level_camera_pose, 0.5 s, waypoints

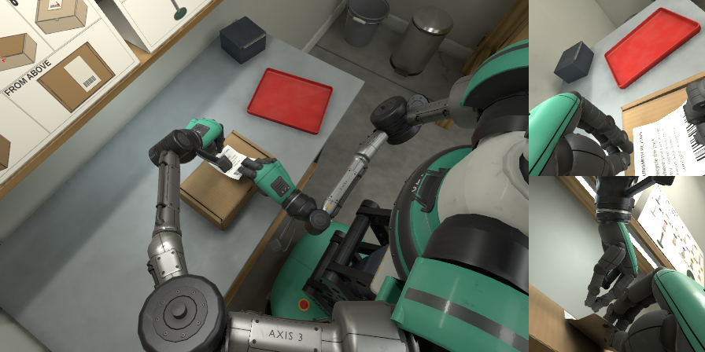R -16 702 352, -56 56 61, -46 -83 33, 0, tips 15 42 123, 24 53 125, 6 52 124, -10 43 56, -22 42 51. L -95 696 408, 4 99 9, -36 10 -93, 0, tips 15 -41 124, 24 -50 125, 7 -50 125, -9 -41 60, -21 -40 55. Base. Camera 814, 4 90 43, 100 -5 0
R496675338444556561454417533000t500500500i500500500m500500500r500500500l500500500 L476674352504599509464510407000t500500500i500500500m500500500r500500500l500500500 B500500500

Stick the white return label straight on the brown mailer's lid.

R496677338443555561454417532000t500511496i498494497m499493496r500499500 Lt500497499i499502499m500501499l501500500
